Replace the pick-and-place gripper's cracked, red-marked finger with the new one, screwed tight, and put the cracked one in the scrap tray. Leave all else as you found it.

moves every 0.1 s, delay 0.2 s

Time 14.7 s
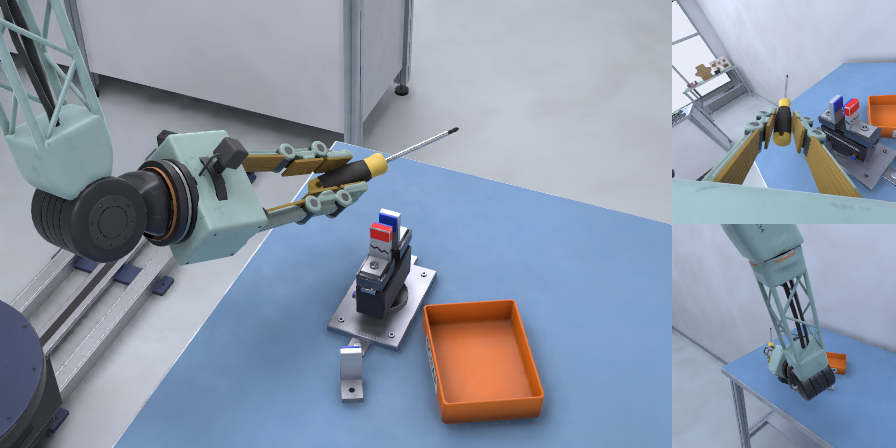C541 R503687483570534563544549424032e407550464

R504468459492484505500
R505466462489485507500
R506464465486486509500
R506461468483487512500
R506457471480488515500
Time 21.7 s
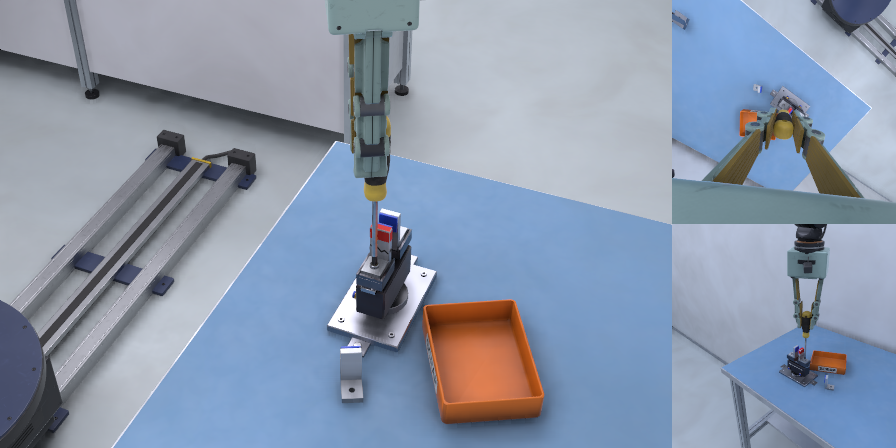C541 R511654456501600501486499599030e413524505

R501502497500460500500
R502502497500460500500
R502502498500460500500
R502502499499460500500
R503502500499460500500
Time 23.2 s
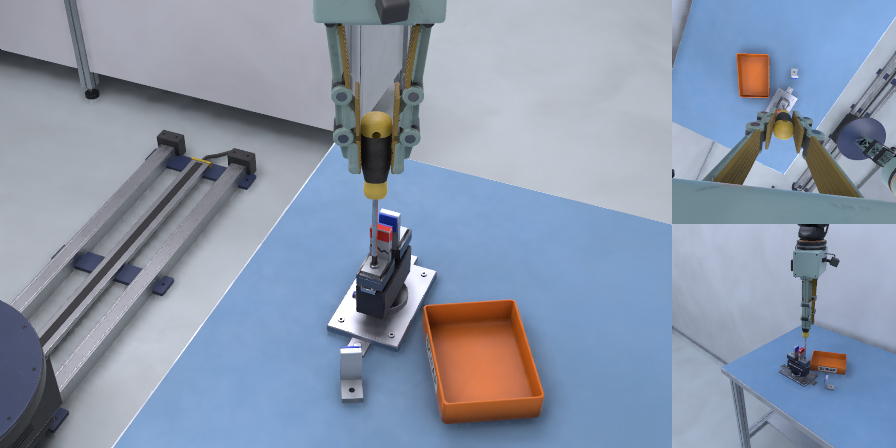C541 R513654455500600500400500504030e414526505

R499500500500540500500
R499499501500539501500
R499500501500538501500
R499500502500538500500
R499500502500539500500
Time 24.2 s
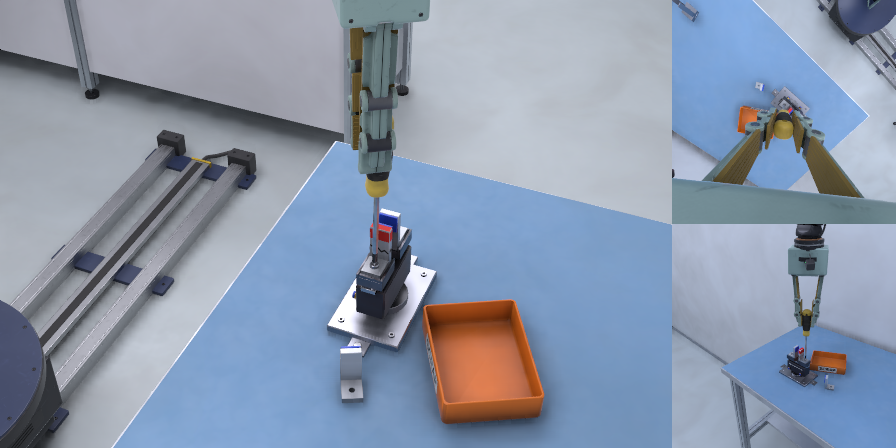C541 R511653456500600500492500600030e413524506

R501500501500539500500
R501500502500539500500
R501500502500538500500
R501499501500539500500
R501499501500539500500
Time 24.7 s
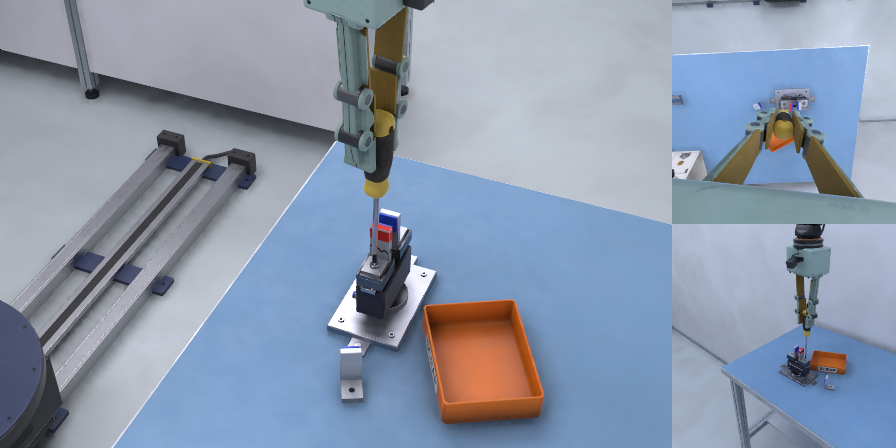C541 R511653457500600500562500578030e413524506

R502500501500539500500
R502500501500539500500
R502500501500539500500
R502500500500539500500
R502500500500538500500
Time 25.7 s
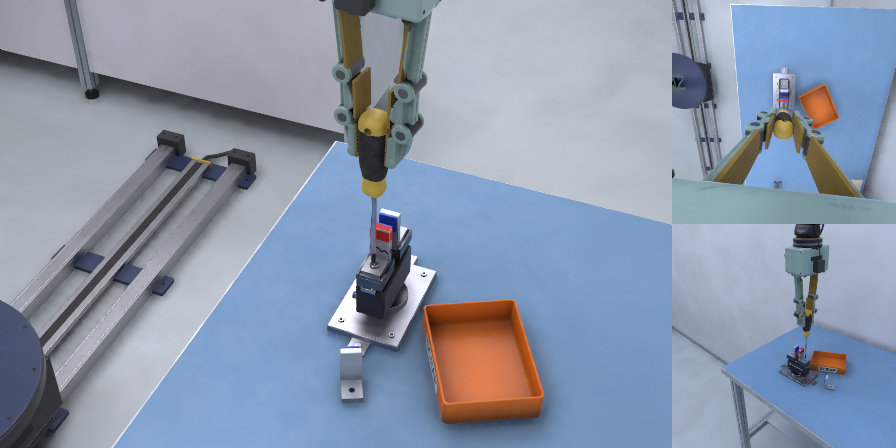C541 R513653458500600500582500442030e414525507

R501500498500539499500
R501500498500539499500
R500499498500540500500
R500500498500539500500
R500504499500525500500
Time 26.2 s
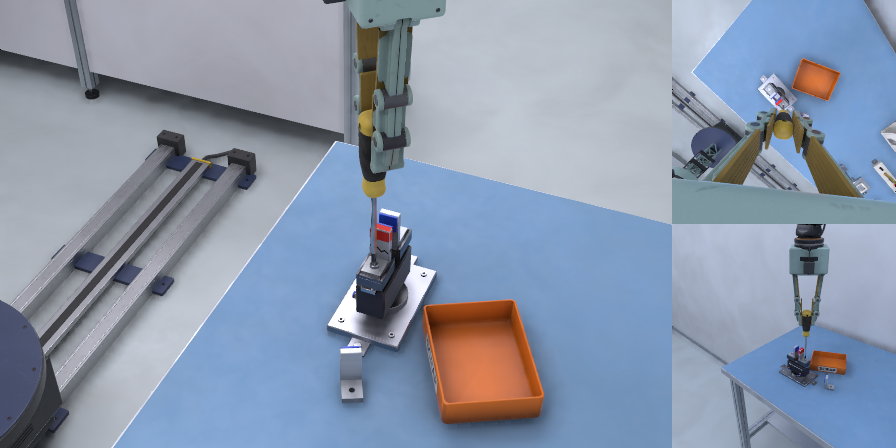C541 R514653457500600500519500402030e415526506

R500508500500507500500
R500506501500485500500
R500504501500468500500
R500503502500460500500
R499503502500459500500
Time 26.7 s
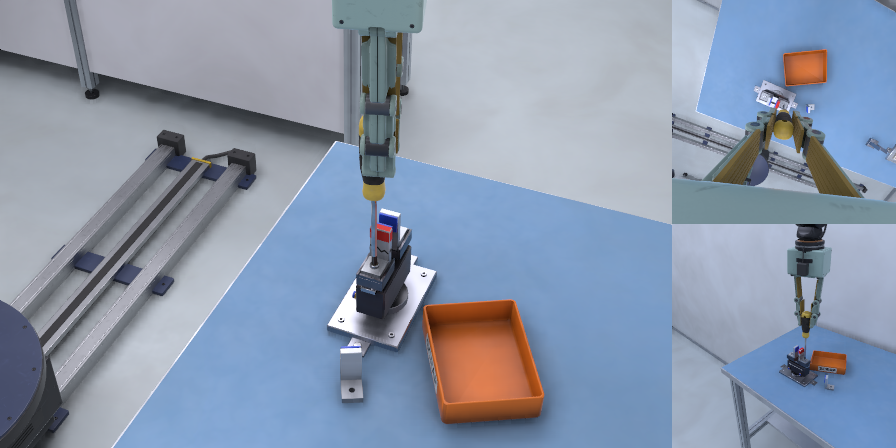C541 R514654457500600500491500400031e415527505

R498503502499459500500
R498503502500458500500
R499503501500458501500
R499503501500459501500
R498503501499460501500
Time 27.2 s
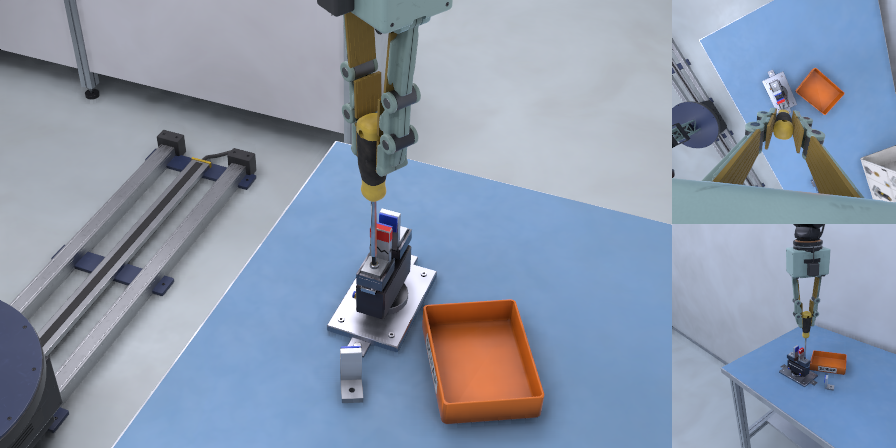C541 R513654458501600500563499422030e414525506

R498503500499460501500
R498503500500460501500
R498503499500460501500
R498503500499460500500
R498503499499460501500
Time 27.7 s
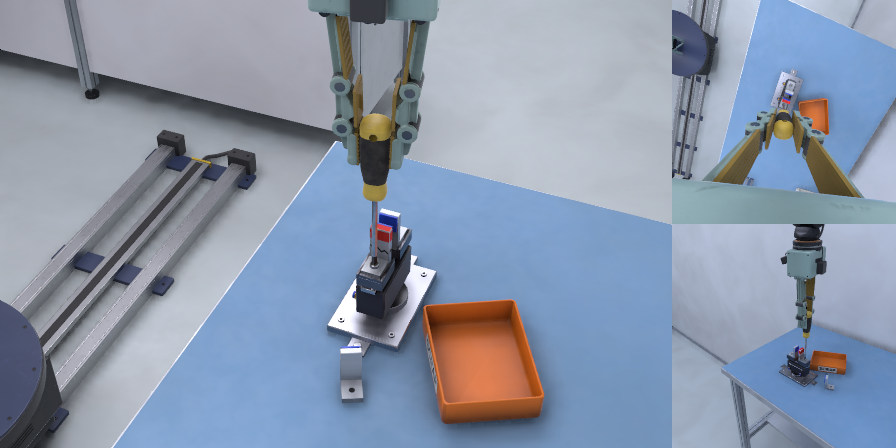C541 R513654458501600500599499487030e414525506

R499503499499460501500
R498503498499460501500
R498503498499460500500
R498503498499460501500
R499503498499460501500
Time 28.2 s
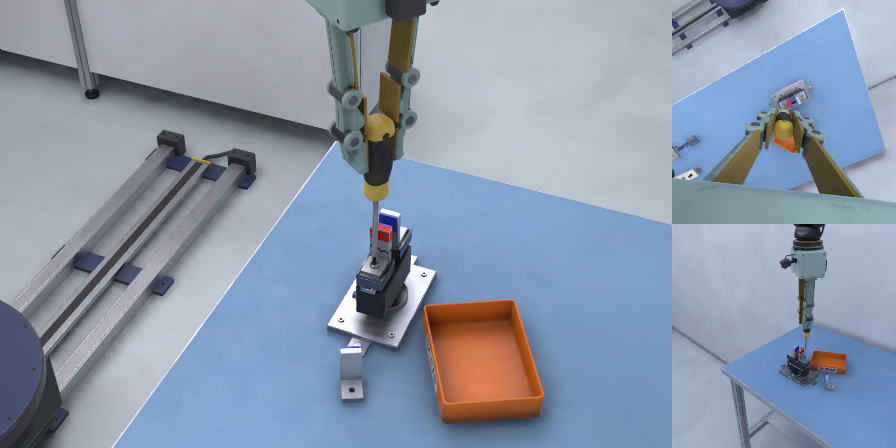C541 R512654458501600500581499559030e413525506

R499503498499460501500
R499503497499460500500
R499503498499460500500
R500503498499460501500
R501503498499460501500
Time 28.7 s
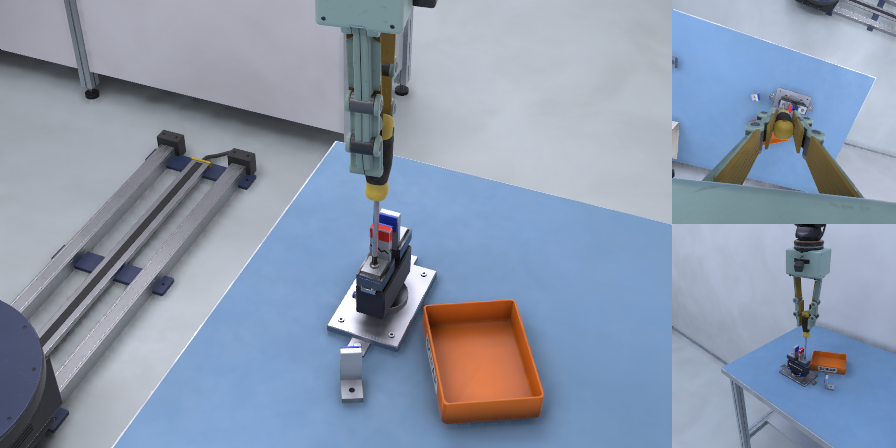C541 R511654457501600501519499598030e413525506

R500503497499460500500
R500503498499461500500
R501503498499461500500
R502503498499460500500
R501503498499460500500
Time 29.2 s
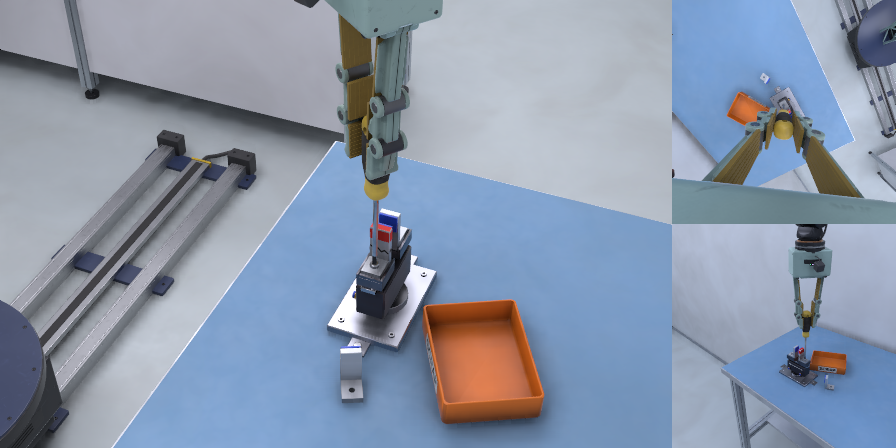C541 R511654456500600501447500585030e413525505

R501503499499460500500
R502503499499459500500
R502503499499460500500
R501503499499474500500
hold
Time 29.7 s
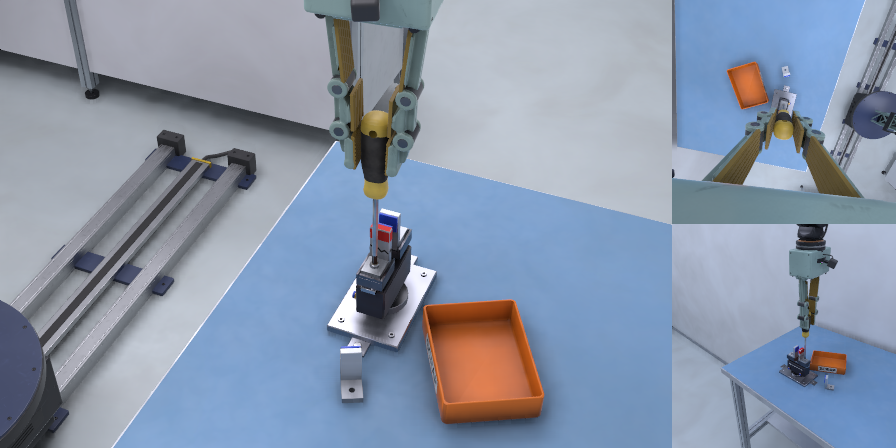C541 R512654455500600500403500524030e414526505

hold
R500503499500499500500
hold
hold
R500498500499500500500
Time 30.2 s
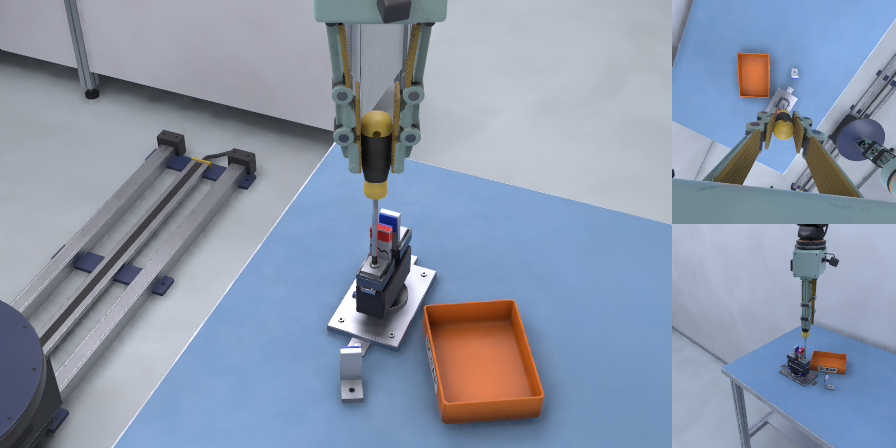C541 R513654455500600500400500502030e415527505

R500495501499503500500
R499494501499517500500
R498497500500533499500
R498500500500539500500
R498500501501539500500
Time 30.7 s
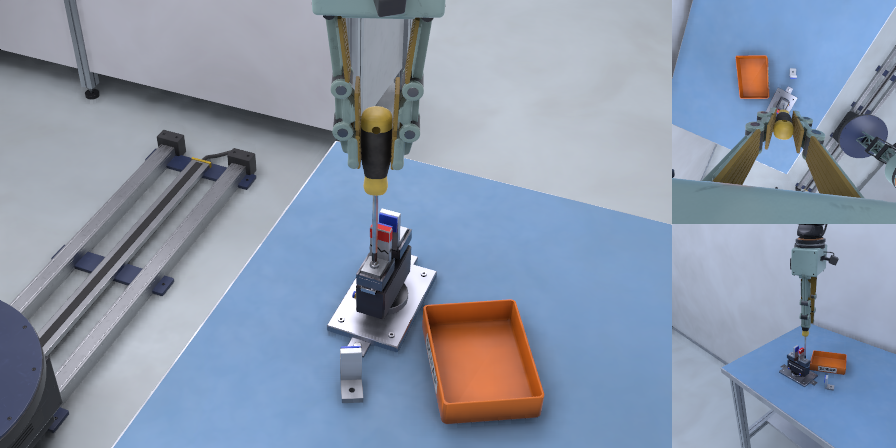C541 R512653456500600499401500513030e414526506

R499499502501539500500
R498499501500539500500
R499500502500539501500
R499500502500539501500
R500500502500539500500
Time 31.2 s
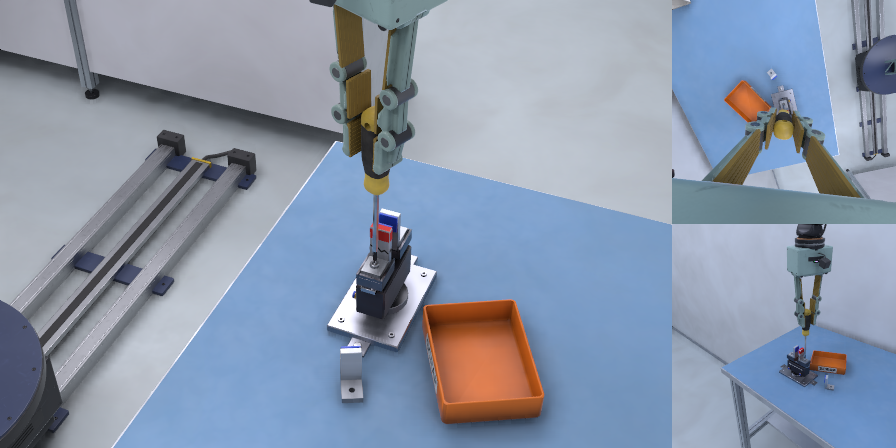C541 R511652456500600500437500578030e413524506

R500500502500539500500
R500499502500539500500
R500500502500539500500
R500499502500538500500
R501500502500539499500
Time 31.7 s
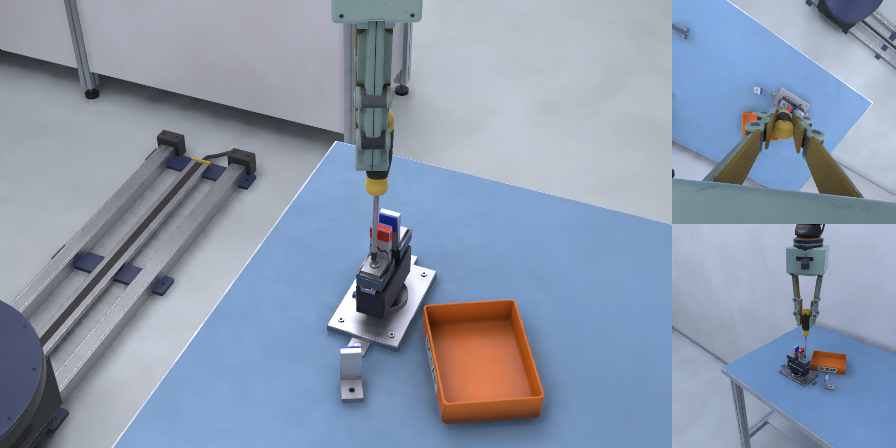C541 R511653457499600500507500600030e413524506

R501500502501539500500
R501500502501539500500
R502500501500539500500
R502499501500539500500
R502499501500539500500
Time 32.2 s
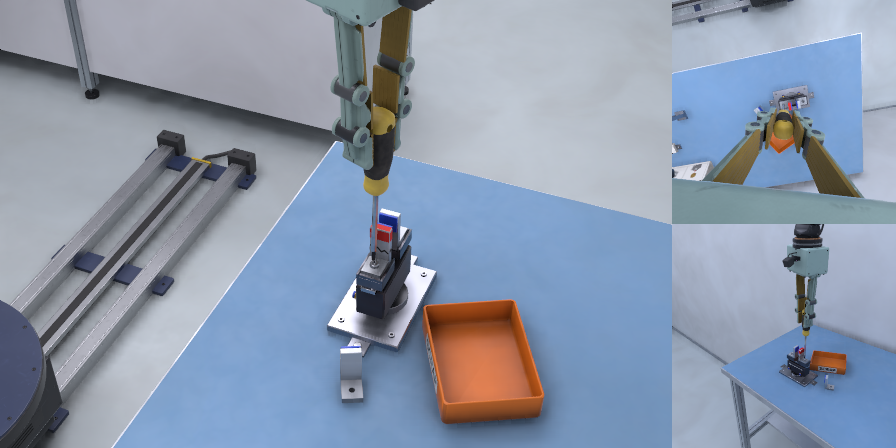C541 R512653458500600500573500568030e413524507

R502500500500539500500
R502500500500539499500
R502500500500539499500
R502500500500540500500
R502500499500540500500
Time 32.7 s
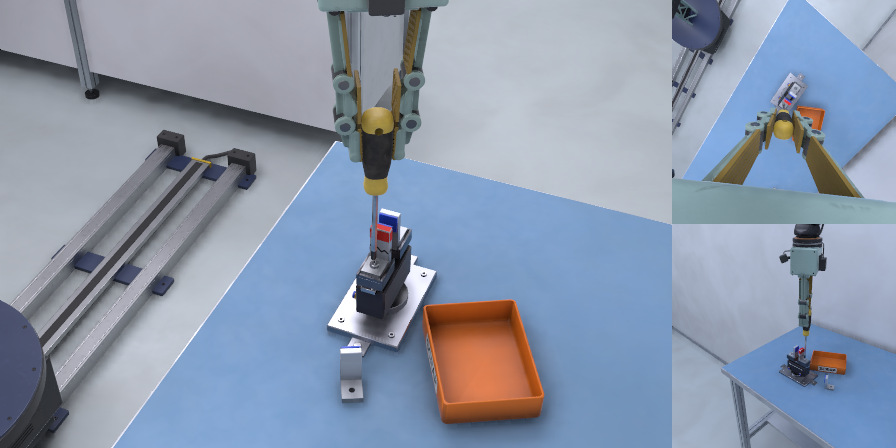C541 R513652458500600500600500499030e414525507

R502500499500540500500
R501500499500540500500
R502500498500540500500
R501500498500541500500
R501500498500541500500
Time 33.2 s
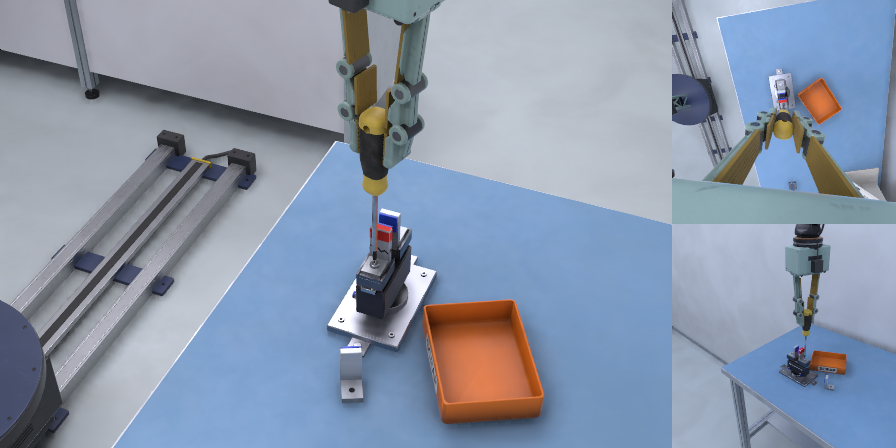C541 R514652458500600500571500429030e414526506

R500500498500540499500
R500500498500540500500
R500500498500537500500
R501505499500522500500
R500507500500503500500
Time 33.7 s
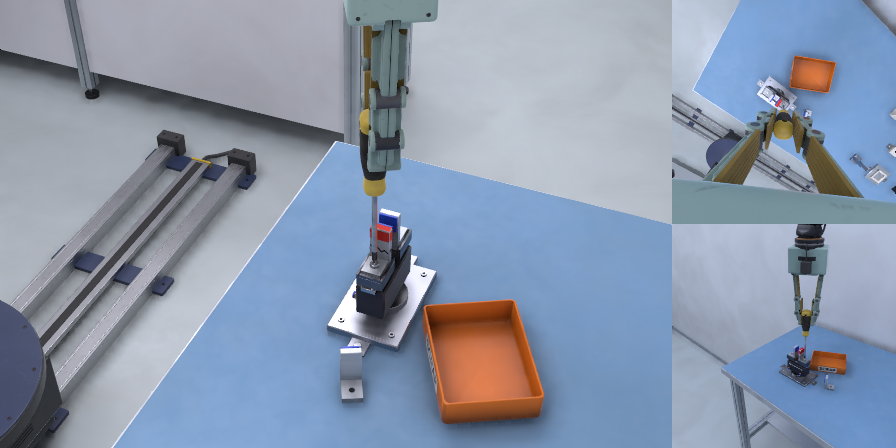C541 R514653457500600500501500400030e415526506

R500505501499481500500
R500503502500466500500
R500503502500460500500
R500503502500458500500
R499503502500458499500
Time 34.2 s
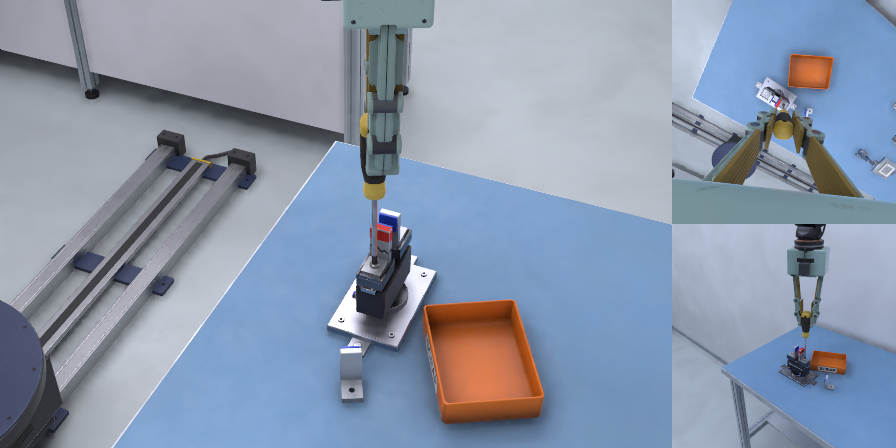C541 R514654457500600500508500400030e415527506

R499503502500458500500
R499503502500459500500
R499503502500459500500
R498503501500458500500
R498503501500458500500
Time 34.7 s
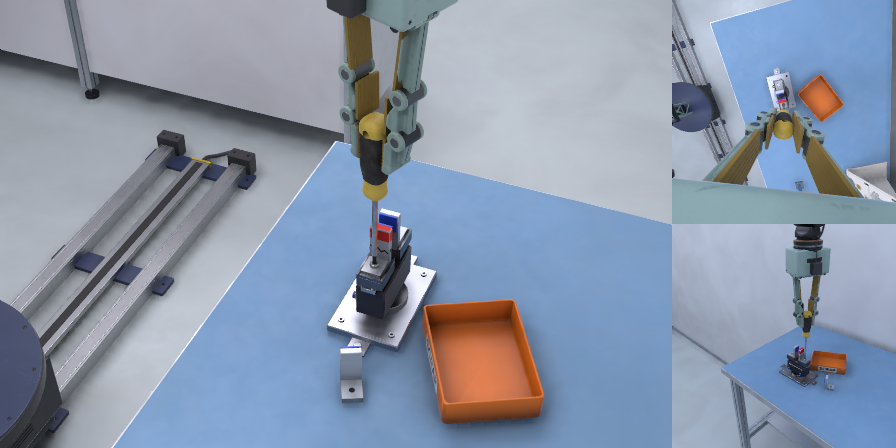C541 R514654458500600500576500435030e415526506

R498503501500459500500
R498503500500460500500
R498503500500460500500
R498503500500460500500
R498503500500460500500
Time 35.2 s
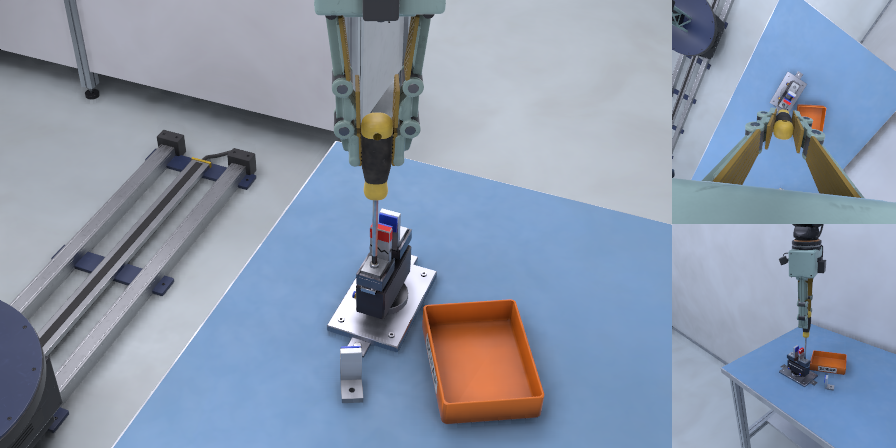C541 R513654458500600500600500507030e414525507

R499503499500460501500
R499503499500460501500
R498503499500460500500
R498503499500460500500
R499503498500460500500
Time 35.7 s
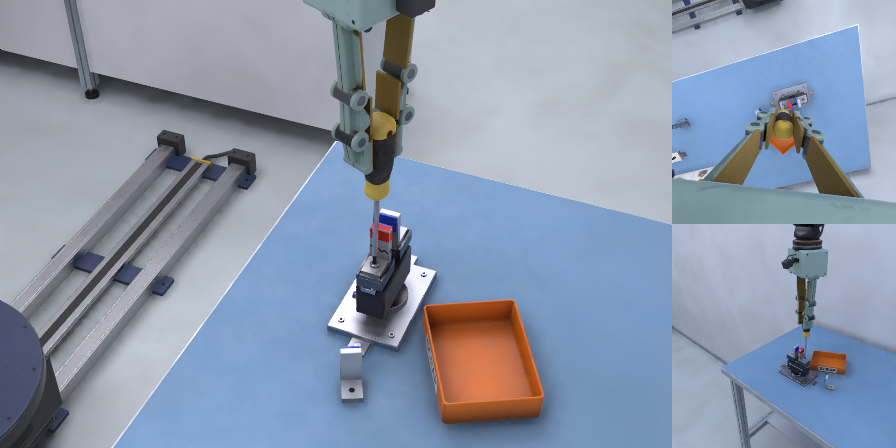C541 R512654458500600500568500573030e414525506

R500503498500460501500
R499503498500460500500
R499503499500460500500
R500503498500460500500
R501503498500460501500
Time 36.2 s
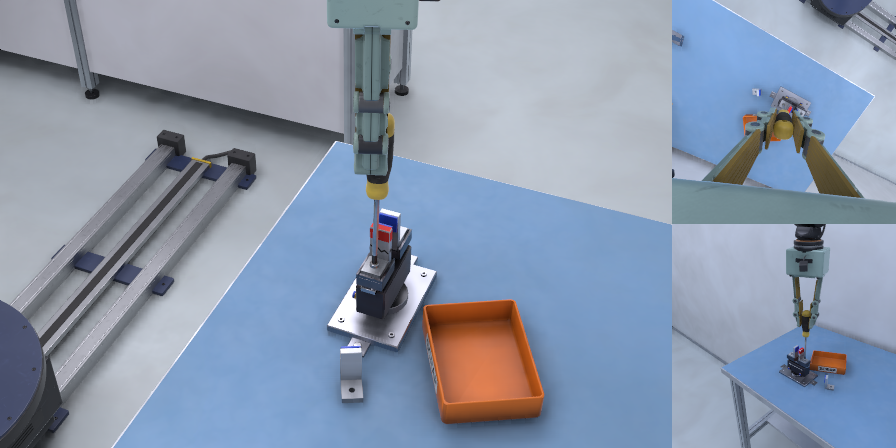C541 R511654457500600500500500600030e413525506

R500503498500460500500
R500503499499460500500
R501503499499460500500
R502503498500460500500
R501503498500459500500
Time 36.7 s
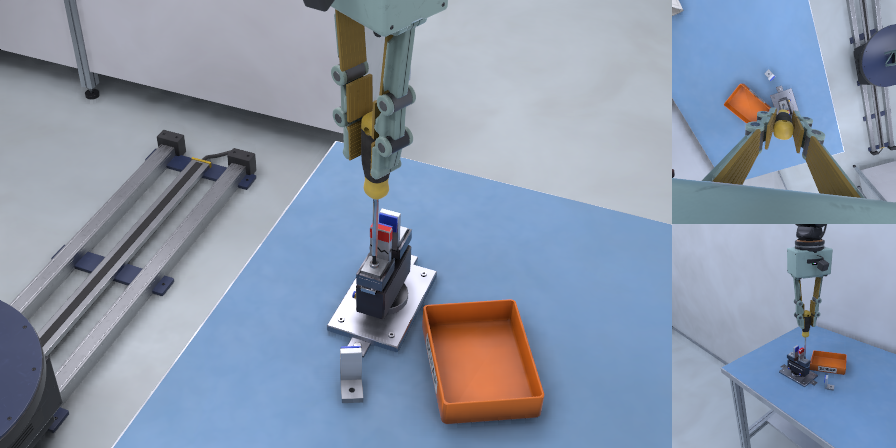C541 R511654456500600500431500573030e414525505

R501503499500459500500
R501503500499464500500
R501503500499479500500
hold
hold
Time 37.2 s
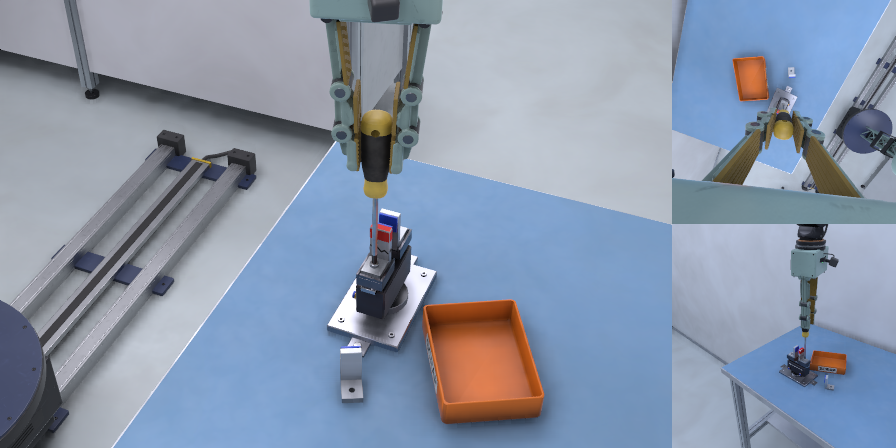C541 R513654456500600500400500507030e414526505

R500499500
R499495500500503499500
R498494500500517500500
R498496500500532500500
R499500501500539500500
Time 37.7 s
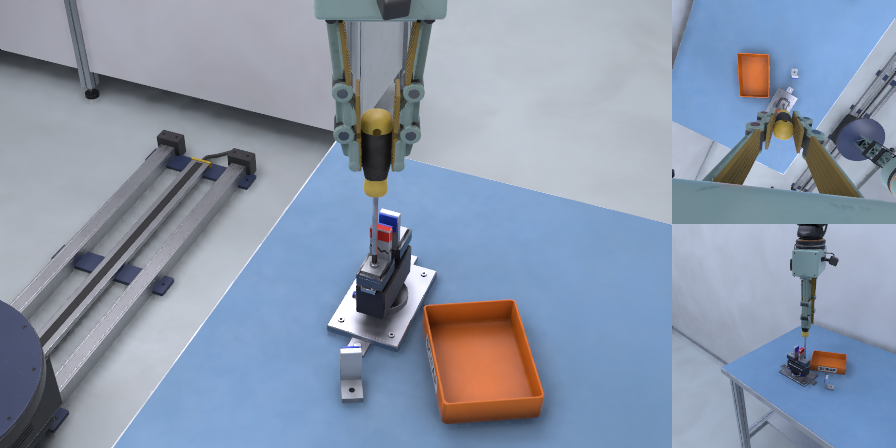C541 R513653456500600500400500504030e414526505

R498500501500540500500
R498500501500539500500
R499500501500539500500
R499500502501539500500
R499499502501539500500
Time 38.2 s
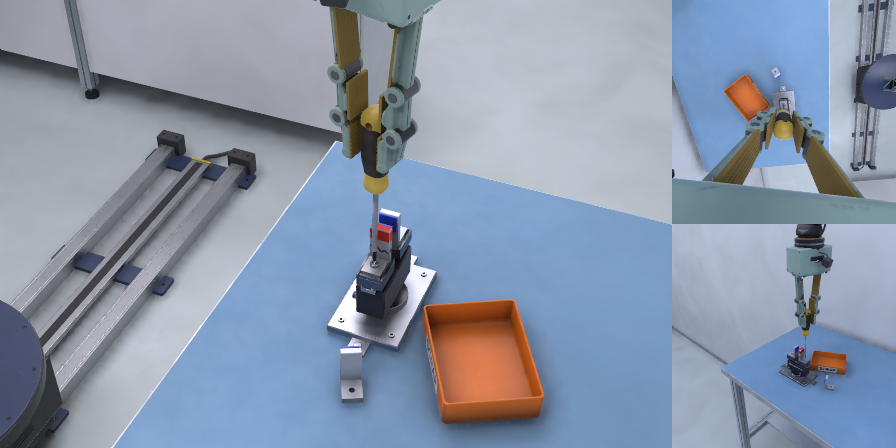C541 R512652456500600499426501567030e413525506

R500499502500538500500
R500500502500539500500
R500500502500539500500
R500500502500539500500
R501499502500539500500
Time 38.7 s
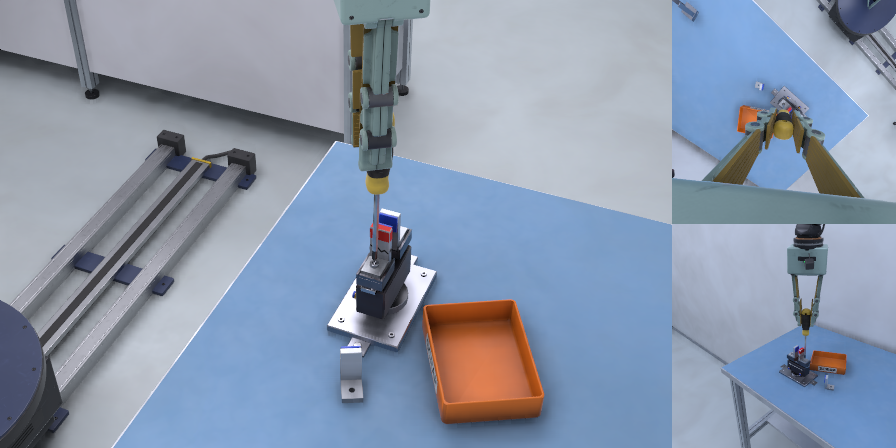C541 R511652457500600500492500600030e413524506

R501500502501539500500
R501500502501538500500
R501500501500539500500
R502499501500539500500
R502500501500539500500
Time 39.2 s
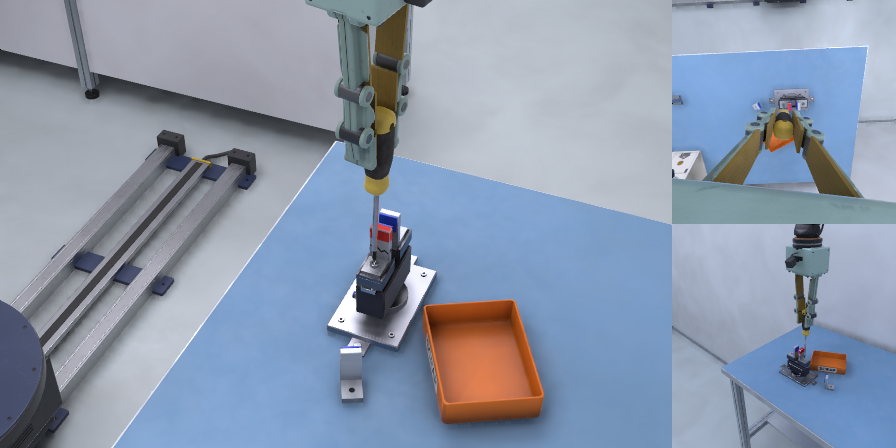C541 R512652458500600500562500578030e413524507

R502500501500539500500
R502500501500539500500
R502500500500539499500
R502500499500539499500
R502499499500540500500
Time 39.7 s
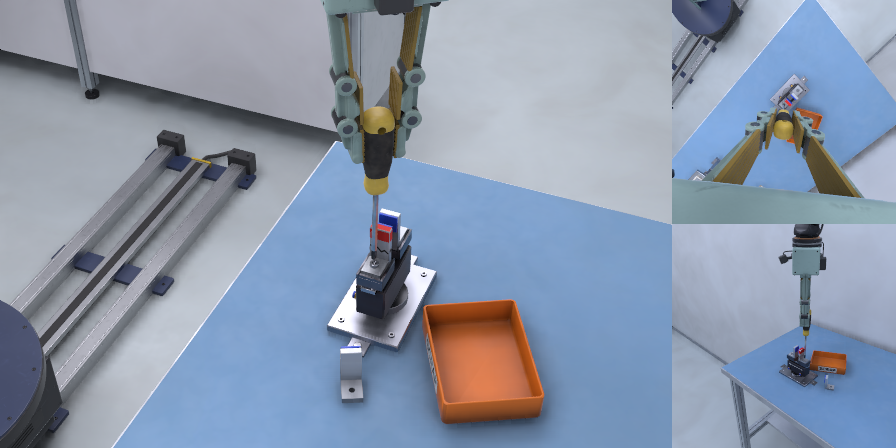C541 R513652458500600500599500514030e414525507

R502500500500540500500
R502501499500540500500
R501500499500540500500
R501499498500540499500
R501500498500541499500
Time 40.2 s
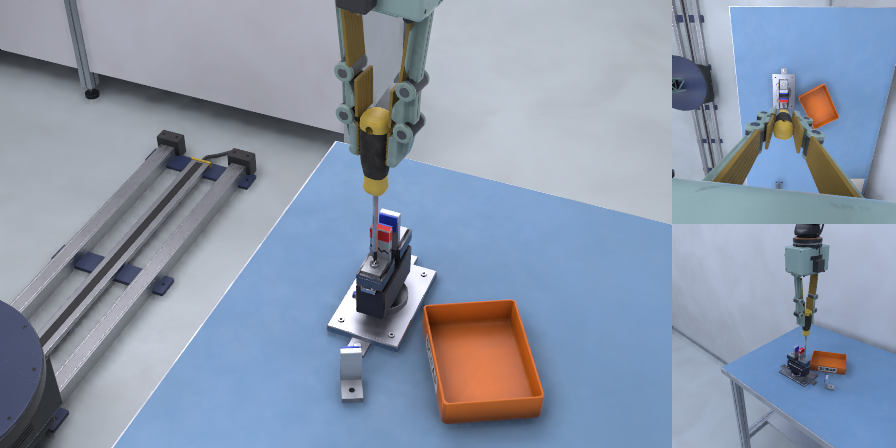C541 R514652458500600500581500441030e415526507

R501500498500541500500
R500500498500540500500
R500499498500540500500
R500500498500536500500
R500505499500522500500
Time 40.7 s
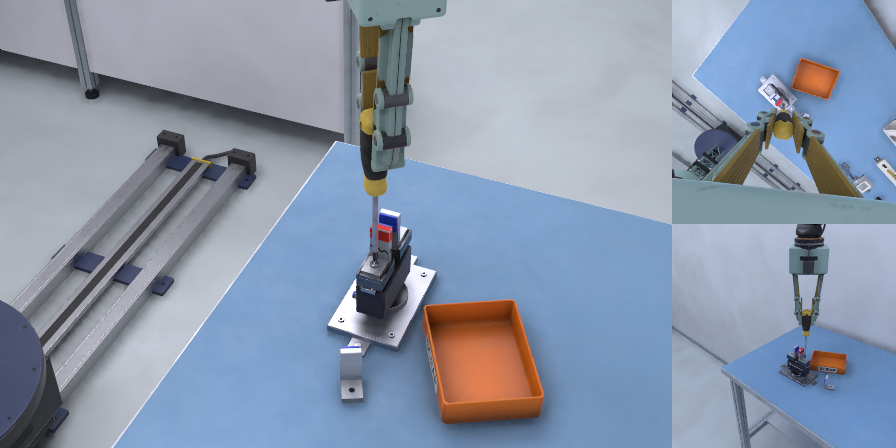C541 R514653457500600500516500401030e415526506

R500508500500503500500
R500505501500481500500
R500503502500466500500
R500503502500460500500
R500503502500459500500
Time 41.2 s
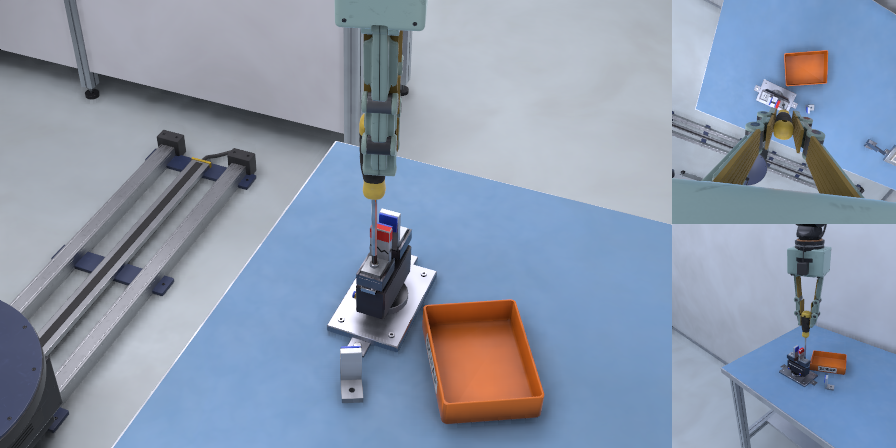C541 R514654457500600500494500400030e415527506

R500503502500459500500
R499503502500458500500
R499503502500458500500
R499503501500459500500
R498503501500459500500
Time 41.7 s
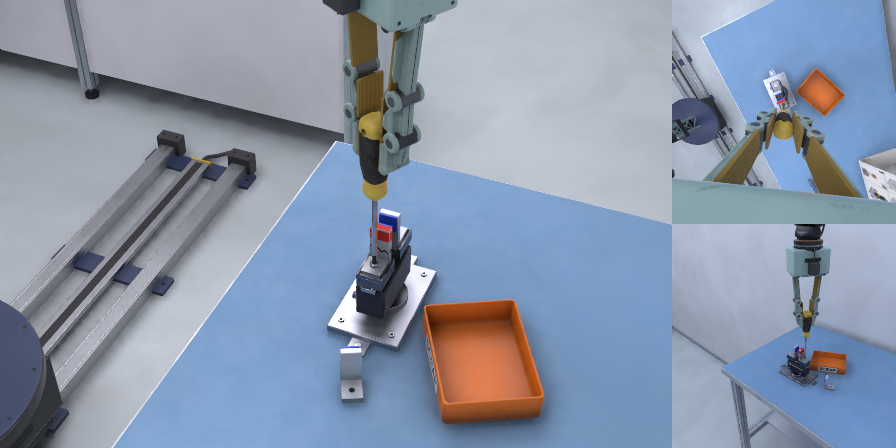C541 R514654458500600500565500424030e415526506

R498503501500459500500
R498503501500459500500
R498503501500459500500
R498503501500460500500
R499503500500460500500
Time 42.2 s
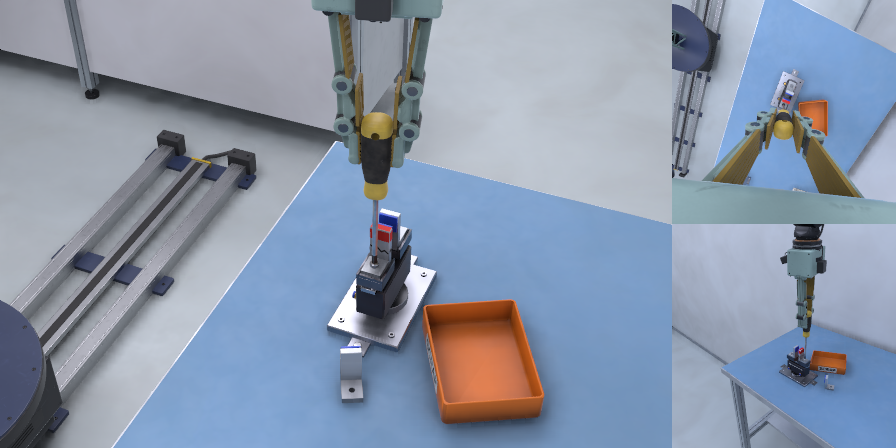C541 R513654458500600500600500492030e414525507

R499503499500460500500
R498503499500460500500
R498503499500461500500
R499503499500460500500
R499503499500460501500
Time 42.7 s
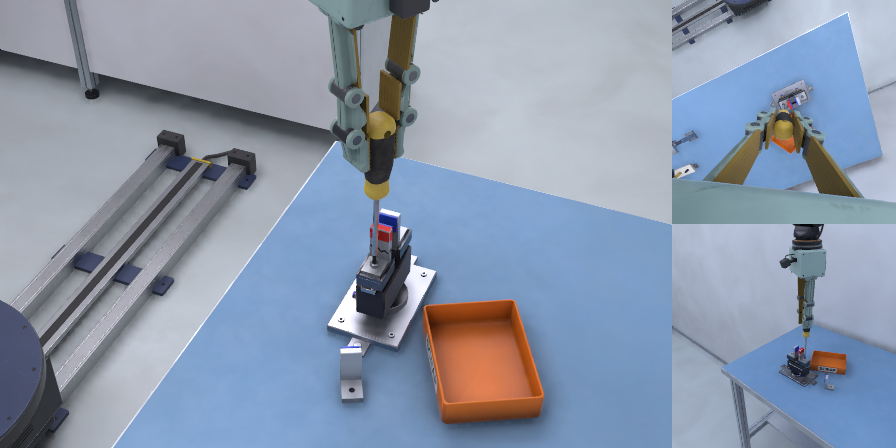C541 R512654458500600500578500562030e414525507

R499503499500460500500
R499503499500460500500
R499503498500460500500
R500503498500460501500
R500503498500460500500
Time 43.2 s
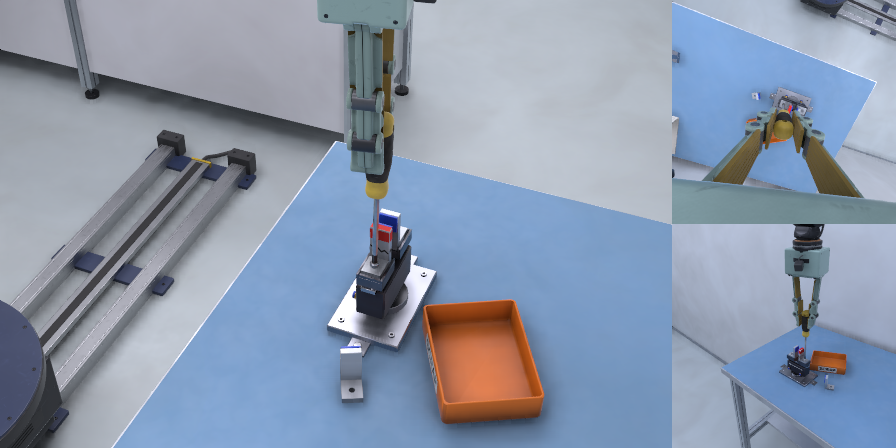C541 R511654457500600500514500599030e413524506

R500503499500461500500
R500503498500461500500
R501503498500460500500
R501503499500460500500
R501503499500460500500
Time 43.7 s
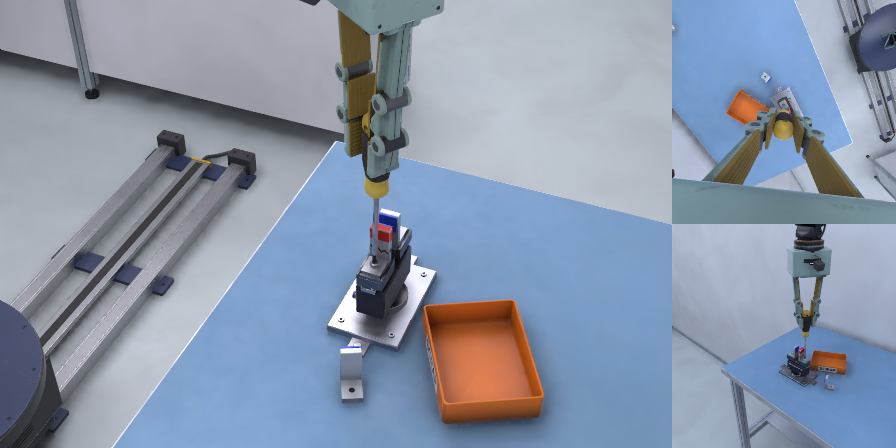C541 R511654456500600500443500582030e413525506

R501503499499459500500
R502503499500459500500
R502503499500464500500
R501503500500479500500
hold
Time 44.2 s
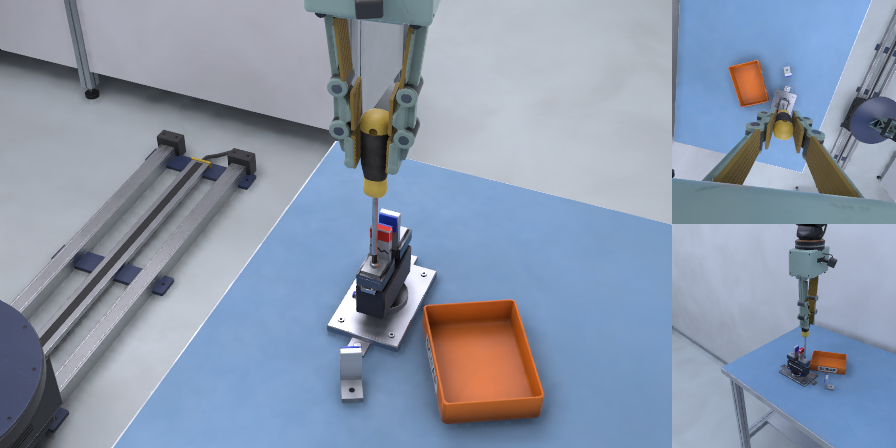C541 R512654456500600500402500520030e414526505

hold
hold
R500499499
R499495500500503500500
R499494500500517500500
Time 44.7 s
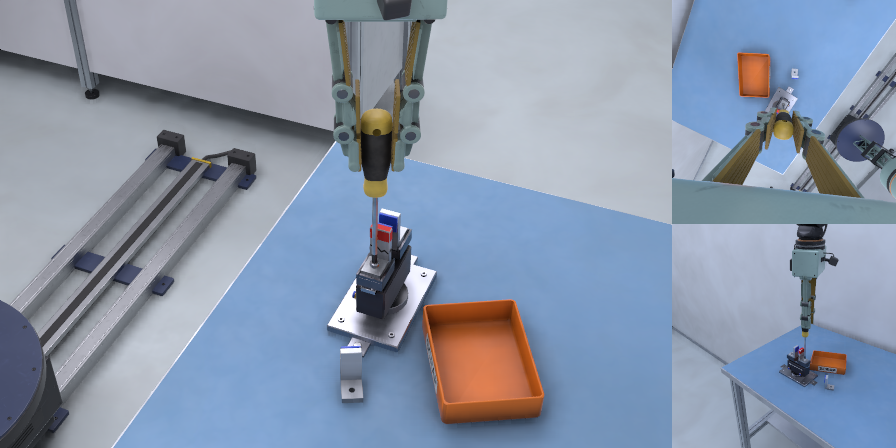C541 R513654456500600500400500502030e414526505

R498496501500533500500
R498500501500539500500
R498501501500539500500
R499500501500539500500
R499499501500539500500
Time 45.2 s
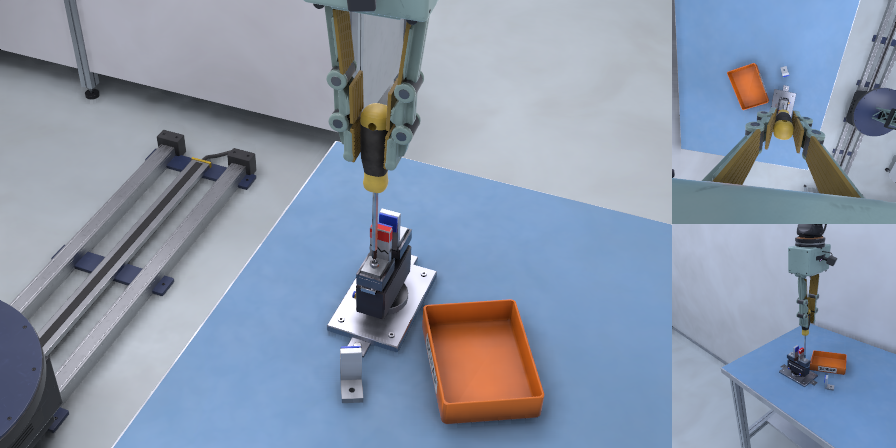C541 R512652456500600500409500542030e413525506

R499499502500539500500
R499499502500539500500
R500500502500539500500
R500500502501539500500
R500500502501539500500
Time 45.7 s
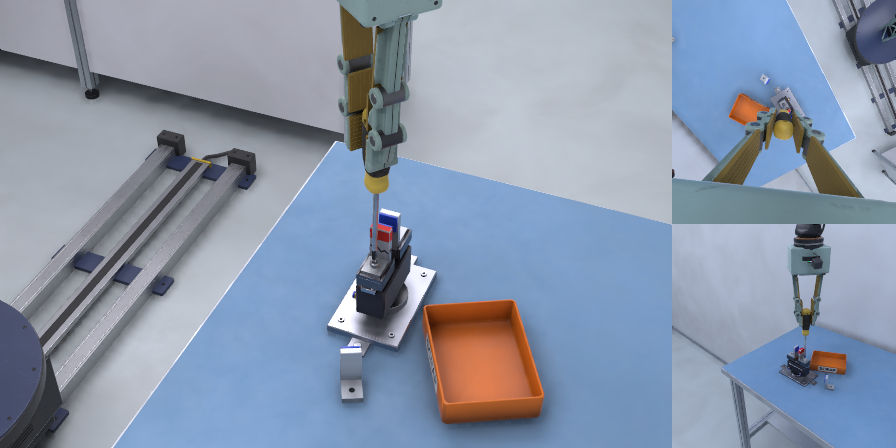C541 R511652457500600499463501593030e413524506

R500500501500539500500
R501500502500538500500
R501499502500539500500
R501499502500539500500
R501500502500539500500
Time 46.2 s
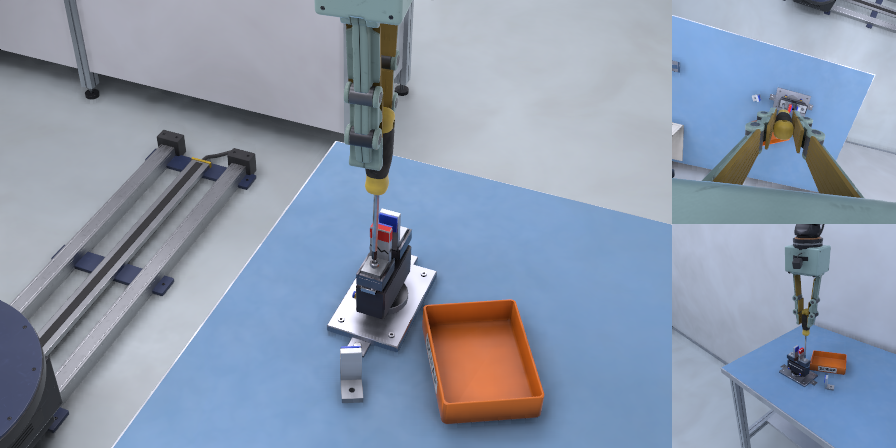C541 R511652458500600500536500593030e413524507

R502500501500539500500
R502500501500539500500
R502500501500538500500
R502500500500538499500
R502500500500539499500
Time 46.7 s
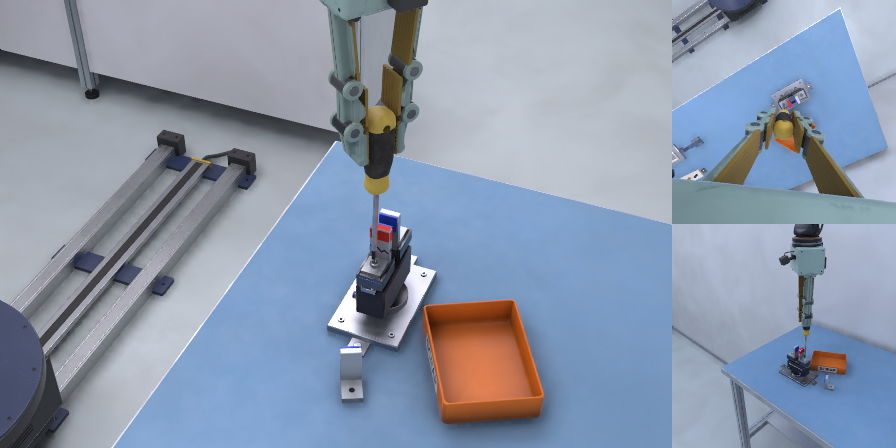C541 R512652458499600500590501543030e414525507

R502499500500540499500
R502500499500540500500
R502500499501540500500
R502500499501540500500
R501500499500540500500
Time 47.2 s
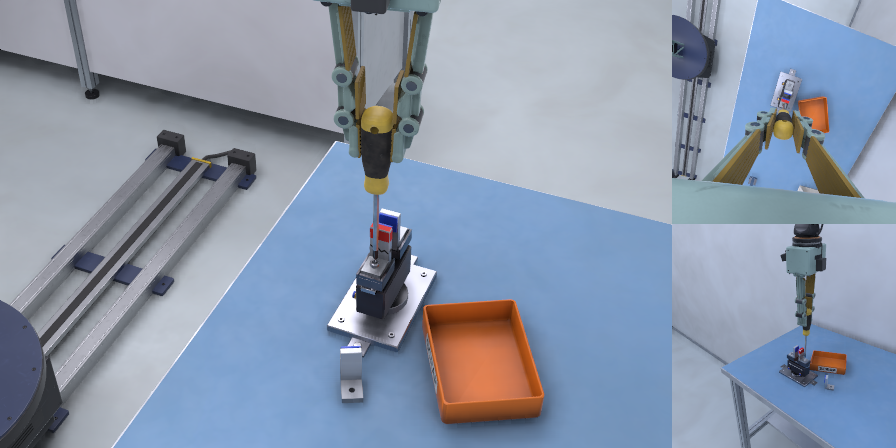C541 R513652458500600500595500469030e414525507

R501500498500541500500
R501500498500541500500
R501500498500540500500
R500499498499540500500
R500499498499541500500
